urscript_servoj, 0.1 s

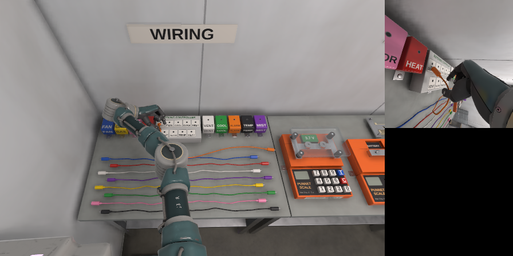R joints 75 -4 -84 44 26 -108 58, 653 -60 103, -32 -58 -75, 86 -50 2, 12, tips 15 27 124, 16 66 125, 6 43 74, -10 40 66, -22 39 59. Torso joints 688. Base. Camera 114 -176 910, 54 -2 -84, -2 -100 1
servoj([1.3033, -0.0625, -1.4679, 0.7623, 0.4516, -1.8904, 1.0124])
rq_move(222)
set_thumb([0.015, 0.027, 0.124])
set_index([0.016, 0.066, 0.125])
set_middle([0.006, 0.043, 0.074])
set_ring([-0.010, 0.040, 0.066])
set_little([-0.022, 0.039, 0.059])
set_torso([0.688])
set_base([0.000, 0.000, 0.0000])

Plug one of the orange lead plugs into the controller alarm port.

servoj([1.3067, -0.0541, -1.5172, 0.8115, 0.5081, -1.9141, 1.0624])
set_index([0.015, 0.067, 0.125])
set_middle([0.006, 0.043, 0.073])
set_little([-0.021, 0.039, 0.059])
